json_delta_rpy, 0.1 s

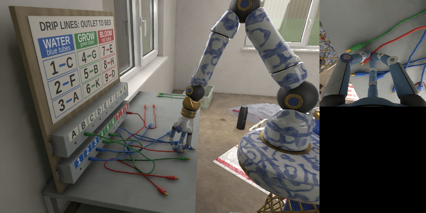R 410 -152 26, 28 11 -95, 44 -90 2, 4, tips 0 -15 146, 3 4 145, -8 5 144. Base. Camera 608 530 529, -16 -90 -40, -98 18 0

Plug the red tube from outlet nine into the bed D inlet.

{"arm": {"position": {"x": -0.1, "y": 0.0, "z": 5.5}, "grip": 0.05}}
